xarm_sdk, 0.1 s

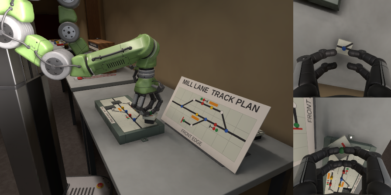R 446 -185 93, 0 0 -100, -79 -61 0, 7, tips 18 -12 130, 18 11 130, -18 6 129, -18 -6 129. L 430 283 72, 0 -1 -100, -62 79 -1, 24, tips 18 20 131, 18 -20 131, -18 -20 130, -18 20 130. Base. Camera 429 -903 423, 2 94 -34, 100 -3 -2
right.set_servo_cartesian([446.5, -184.5, 92.7, -179.9, -0.2, -52.6])
right.set_gripper_position(44)
right.move_thumb(18.4, -11.9, 130.3)
right.move_index(18.4, 10.7, 130.5)
right.move_middle(-18.4, 5.9, 129.4)
right.move_ring(-18.4, -5.9, 129.3)
left.set_servo_cartesian([430.1, 282.6, 71.6, -179.6, -0.4, -141.8])
left.set_gripper_position(162)
left.move_thumb(18.4, 20.3, 130.6)
left.move_index(18.4, -19.8, 130.7)
left.move_middle(-18.4, -19.8, 130.3)
left.move_ring(-18.4, 20.1, 130.4)
base.move(0.0, 0.0, 0.0)

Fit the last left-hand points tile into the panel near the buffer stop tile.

right.set_servo_cartesian([425.1, -151.5, 91.9, -179.7, 0.1, -71.1])
right.set_gripper_position(0)
right.move_thumb(18.4, -6.9, 127.4)
right.move_index(18.4, 1.3, 125.3)
right.move_middle(-18.4, -0.6, 125.7)
right.move_ring(-18.4, 0.5, 125.7)
left.set_servo_cartesian([431.1, 288.2, 67.2, -179.9, 0.0, -140.5])
left.set_gripper_position(163)
left.move_thumb(18.4, 20.2, 130.6)
left.move_index(18.4, -20.5, 130.6)
left.move_middle(-18.4, -20.5, 130.1)
left.move_ring(-18.4, 19.7, 130.3)
base.move(0.0, -0.1, 0.0)
